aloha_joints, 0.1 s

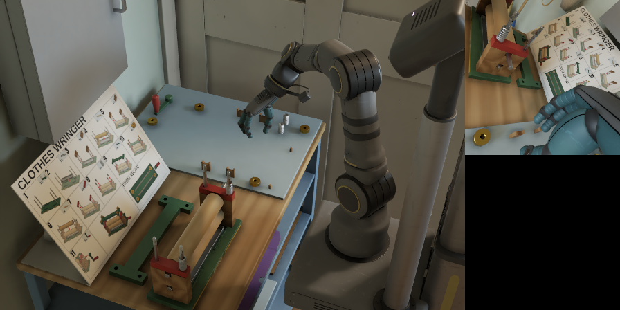R joints 28 10 -20 112 45 67 -110, 374 -181 164, -1 1 -100, 75 66 0, 30, tips 13 18 105, 18 61 106, 3 60 105. Torso joints 429. Base. Camera -86 1102 1249, 29 -70 -65, -93 -38 -1
[0.493, 0.172, -0.349, 1.952, 0.777, 1.169, -1.920, 0.37, 0.013, 0.018, 0.105, 0.018, 0.061, 0.106, 0.003, 0.060, 0.105, 0.429, 0.000, 0.000, 0.000]

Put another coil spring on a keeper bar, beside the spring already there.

[0.604, 0.375, -0.392, 1.798, 0.865, 1.181, -1.999, 0.37, 0.013, 0.018, 0.105, 0.018, 0.061, 0.106, 0.003, 0.060, 0.105, 0.429, 0.000, 0.000, 0.000]
